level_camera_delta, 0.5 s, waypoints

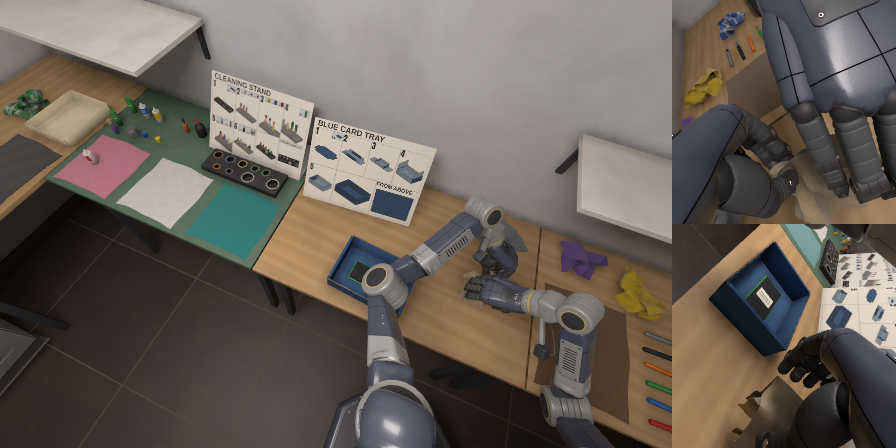R 441 824 250, 8 97 24, -91 -3 42, 59, tips 15 10 125, 21 84 125, 4 84 126, -12 84 121, -27 86 110. L 475 824 324, -4 100 -9, -90 0 43, 0, tips 17 -45 121, 21 -59 125, 5 -58 124, -12 -54 122, -28 -56 109. Base. Camera 1004, 4 86 50, 100 -5 0

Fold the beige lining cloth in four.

R509512506520501489525t500484500i500516500m500516500r500515500l500515495 L500500500500500500500t501489495i499511496m500504498r500499500l500500500 B500500500
